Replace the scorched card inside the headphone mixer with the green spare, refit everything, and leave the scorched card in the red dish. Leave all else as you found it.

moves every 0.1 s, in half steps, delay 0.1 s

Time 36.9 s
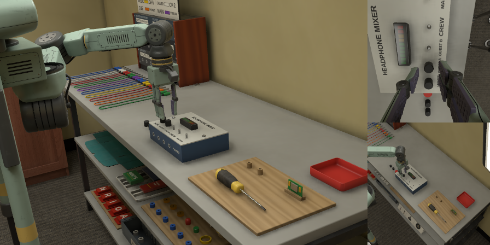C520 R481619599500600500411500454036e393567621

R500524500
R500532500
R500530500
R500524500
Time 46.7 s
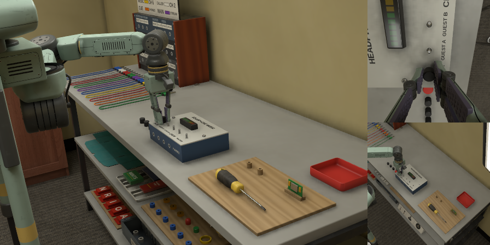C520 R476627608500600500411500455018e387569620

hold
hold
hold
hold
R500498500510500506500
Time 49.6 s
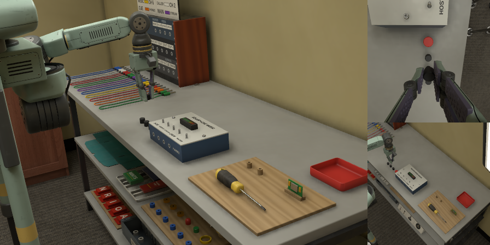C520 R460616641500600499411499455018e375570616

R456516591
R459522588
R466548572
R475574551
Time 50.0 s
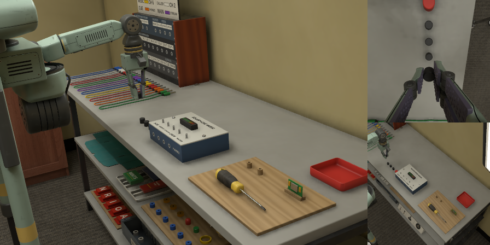C520 R451622659500600499411499455018e373574616

R488584526
R498578509
R502556500
R501536498
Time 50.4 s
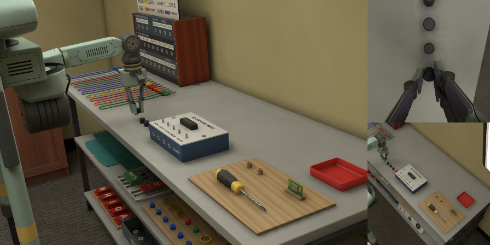C520 R449638662500600500411500455018e371582617

R500524500
R500518500
hold
hold
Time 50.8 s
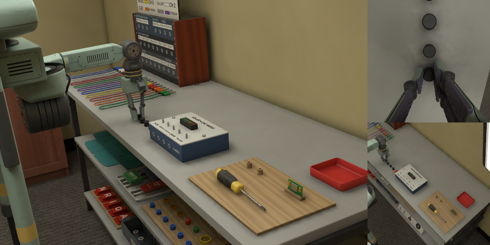C520 R449642662500600500411500455017e371584617

hold
R500500500500500500518
hold
hold
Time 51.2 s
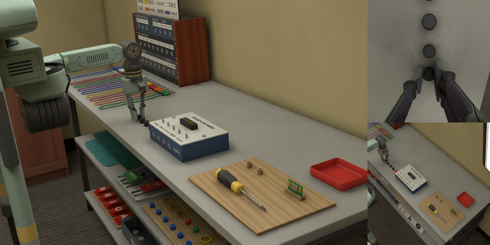C520 R449642662500600500411500455025e371584617

hold
hold
hold
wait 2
R502482500
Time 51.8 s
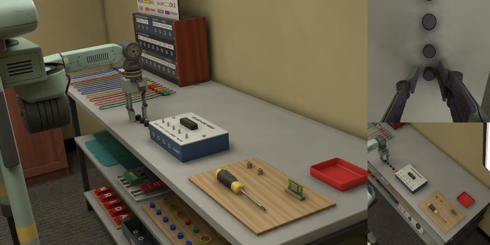C520 R449642662500600500411500455036e371584617

R501458498
R507432486
R512420472
R526426446
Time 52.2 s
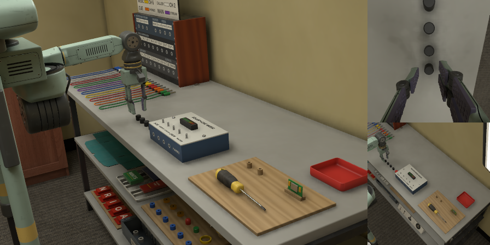C520 R451629659500600500411500455036e372577616

R536444426500500500516
R544468409
R545486405
R547494403
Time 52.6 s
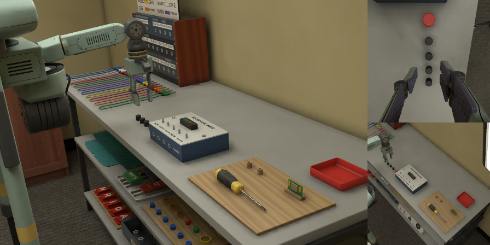C520 R458621644500600501411500455044e373572616

R546496401
R547496403
R549496402
R549496402
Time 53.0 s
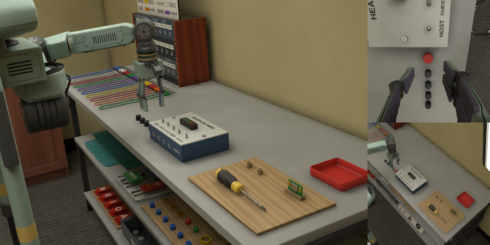C520 R469620623500600501411500455052e378569617

R545496403
R545496403
R547494403
R549494402498500500500
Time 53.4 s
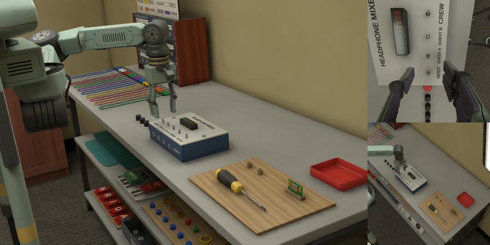C520 R480618599500600501411500455052e393564620

R547494405
R547496403
R545496403
R547496403
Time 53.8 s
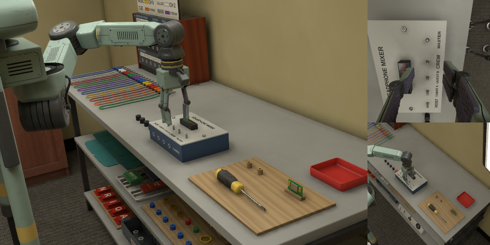C520 R491617578500600501411500455052e411559619

R549494402e595488484
R547494405e602516486
R547496403e604514477
R547496403e596496465
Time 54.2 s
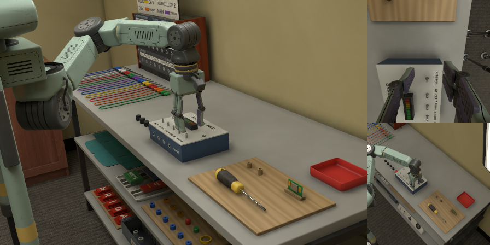C520 R501616557500600500411500455052e433559615

R546494401
R547494403e598506452
R547496403e599522450
R549498402e593514441
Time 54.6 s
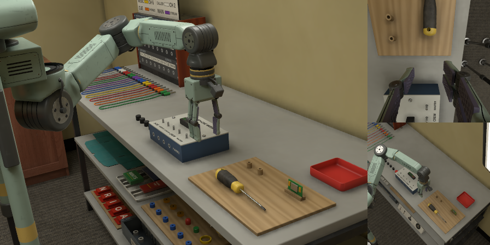C520 R510615538500600500411500455052e449558607

R545504405
R537528421
R529550442
R517554467
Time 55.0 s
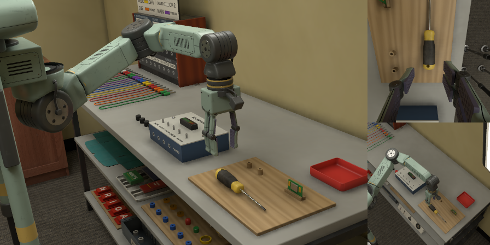C520 R520621518499600500411500455052e470562592

R506542490
R500524500
hold
hold
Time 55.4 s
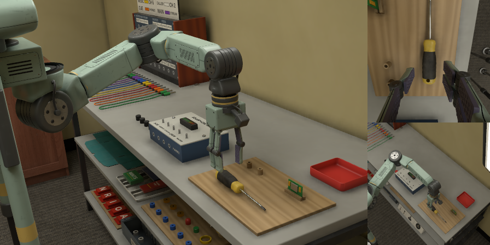C520 R521627516500600500411500455052e471564592

R500500502
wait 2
R500518500500502500500
R498536499
R498548499
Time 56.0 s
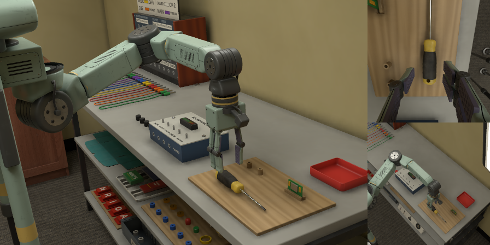C520 R521628516500600500411500455052e472565592

R500546498
R500540500
R500526500
R500512500
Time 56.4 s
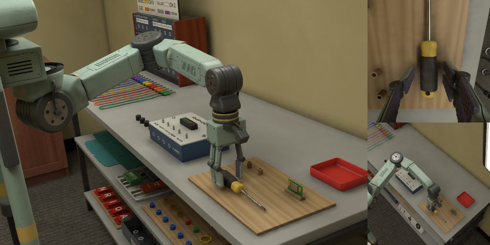C520 R521638516500600500410500456052e473570592

R500504500
hold
R500500500500500500467
hold
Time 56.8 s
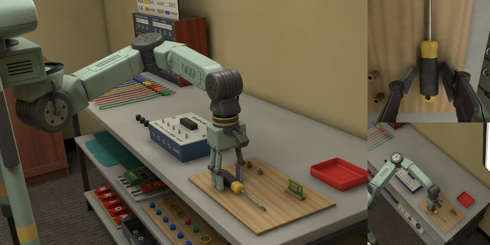C520 R521639516500600500410500456051e473570592

hold
hold
hold
hold
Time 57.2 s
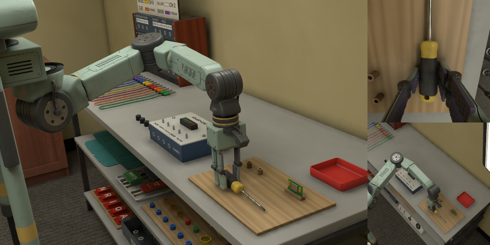C520 R521639516500600500410500456032e473570592

hold
hold
hold
hold
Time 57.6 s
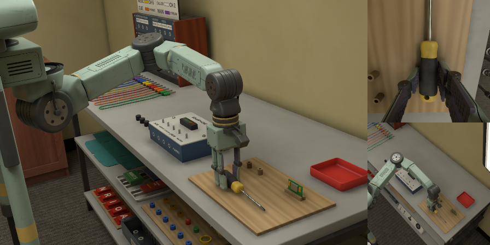C520 R521639516500600500410500456032e473570592

R500480500
R501458504502502500500
R505432519505508497500
R511418537509516496500
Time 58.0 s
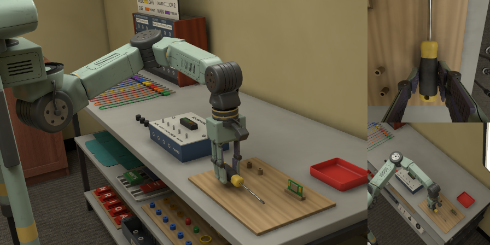C520 R521631518501600502409502458032e471566592

R516420560517528494500
R521434579525538492500
R526450592529544491500
R528458600531548491500
